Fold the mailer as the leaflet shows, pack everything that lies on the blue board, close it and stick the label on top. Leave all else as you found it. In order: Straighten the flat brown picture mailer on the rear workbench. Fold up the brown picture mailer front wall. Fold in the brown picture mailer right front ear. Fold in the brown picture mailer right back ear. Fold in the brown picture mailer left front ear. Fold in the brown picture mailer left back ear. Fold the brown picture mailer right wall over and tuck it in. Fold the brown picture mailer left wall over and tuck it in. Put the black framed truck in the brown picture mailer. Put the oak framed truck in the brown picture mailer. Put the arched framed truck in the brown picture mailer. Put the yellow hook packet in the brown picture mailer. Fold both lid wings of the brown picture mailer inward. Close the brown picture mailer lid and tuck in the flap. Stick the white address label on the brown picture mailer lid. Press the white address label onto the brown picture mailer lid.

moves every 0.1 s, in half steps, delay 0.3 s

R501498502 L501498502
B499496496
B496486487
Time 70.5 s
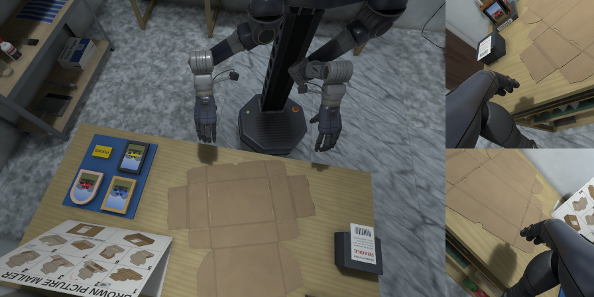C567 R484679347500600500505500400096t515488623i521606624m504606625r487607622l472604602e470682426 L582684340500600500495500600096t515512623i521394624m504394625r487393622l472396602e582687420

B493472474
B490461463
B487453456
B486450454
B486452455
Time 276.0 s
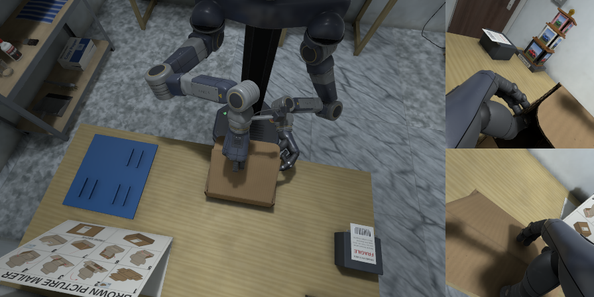C567 R510671316503598519484519403075t515501625i524592625m507592625r490540566l479539559e446640367 L545689310443531424420500560005t516463624i525443625m507445625r490457556l478458551e615713387

L523500535t499508500i499492500m500492500r500502506l501502505e526504531
Ri500496500m499496500r500500497 L548502560499502498500r500501505l500500503e553496557
Rt500501500r500501497l500501498 L573496552497504495500r500500504l500500503e590466565
Ri500498500r500501498 L584490531497508490500r500500502l500500502e612432563
R499500503t500499500i500499500m500498500r500501500 L565490519497516483500r500500502
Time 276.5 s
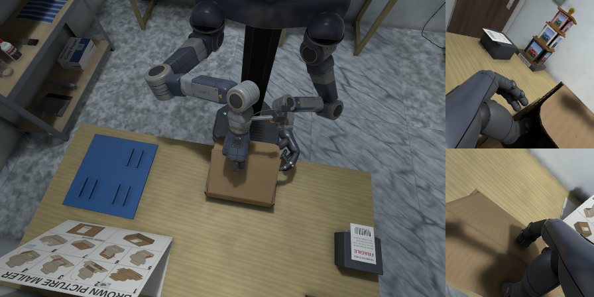C567 R510672315503598519484519403067t515507624i524588625m507590625r490540563l479539557e446640367 L546690313442531425421500561019t515470624i524435625m507436625r490459560l478460554e618713390

Rt500498500l501500501 L539492511495522475500r500500502l501500501
Rr500500502 L523492507493524474500r500500502l501500501
Rm500499500l500499502 L516490507493524474500
Rr500500502 L513490506492524475500
R500502504497500499500t500499500i500500501 L515490505492524475500l500501501
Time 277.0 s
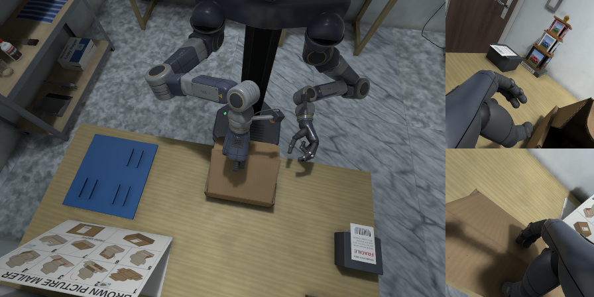C567 R510671316503598519484519403066t515507624i524587625m506589625r490541561l479540555e446640367 L564688322438536430429512569030t515475624i524431625m507431625r490459565l478460558e643696406

R500508507485500502500r500500501l500500501 L515490505493522474500e536416521
R500516512471500506500t500501500i500499500r500499502l501500502 L515490505492522472500e527416519
R500520512464502505500t501507500i500496500m500497500 L512492504491524473500e522422522
R499522510462502507500t501508500i500496500r500500499l500500499 L512492504492524475500
R499524510462500507500t501507500i500496500m500497500e483506510 L514490503493524474500
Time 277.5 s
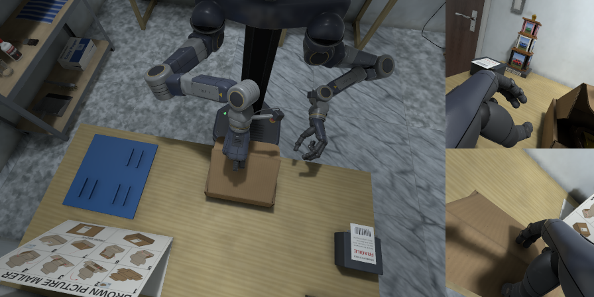C567 R510672316503599514484514402067t515505624i524587626m506588625r490541564l478539557e445641368 L568686323434548442452532581030t515475624i524431625m507431625r490459566l479461560e656674414

R501524509462500507500t500507500i500495500m500496500r500500498l500500498e486502508 L513490506493524474500
R500524507462500507500m500496500r500501498 L513492506492524475500
R500524507462500507500t501507500i500496500m500496500 L512492504492522475500
R500528507462500507500t501507500i500496500m500496500l500501499 L512490504492522475500
R500532507462500507500t501507499i500496499 L512490504493524474500
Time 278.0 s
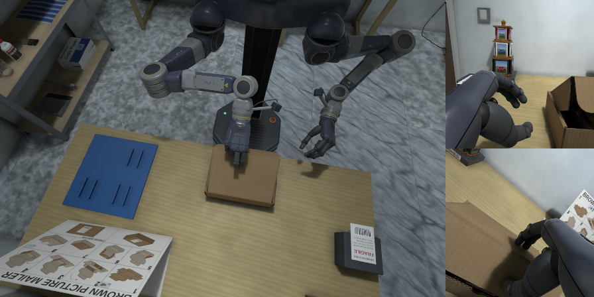C567 R510679317496597475483475405055t515512624i524581626m506584625r490540563l479539557e440643371 L572684325436562454485548587030t515475624i524431625m507431625r490459566l478461560e659651421

R500540512462500507500m500497499e519522489 L512492504493524474500
R501546518464500505500t500505499i499495499m500496499r499500499l500500499e521522485 L510492505492524475500
R501530513477500504500r499500498l500500498e519522489 L511490507492524475500
R500510504t500503500m500498500r500500497e509510495 L511490507492524475500
Rt501502500i500497500 L510492505492524475500
